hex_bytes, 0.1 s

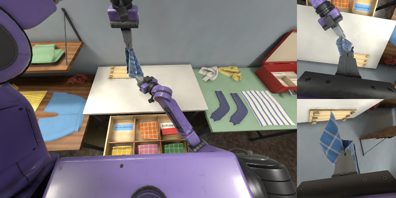R -62 438 420, -64 21 74, -77 -8 -64, 2. L -83 238 420, 0 100 1, -100 0 0, 2. Base. Camera 749, 0 85 53, 100 0 0

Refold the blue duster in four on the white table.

7E77C37D37CC8617B2F2E7EC8147FD7FF7FF813F5E800800800
